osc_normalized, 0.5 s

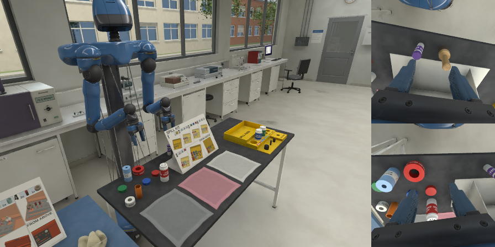R 316 -103 192, 21 4 -98, -17 99 0, 62. L 326 166 171, 14 -1 -99, 0 100 -1, 66. Base. Camera 1376 -788 832, -63 67 -39, 74 67 -3

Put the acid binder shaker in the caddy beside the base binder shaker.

[0.000, 0.000, 0.000, 0.000, 0.000, 0.000, -0.33, 0.000, 0.000, 0.000, 0.000, 0.000, 0.000, -0.39, 0.000, -0.566, 0.000]
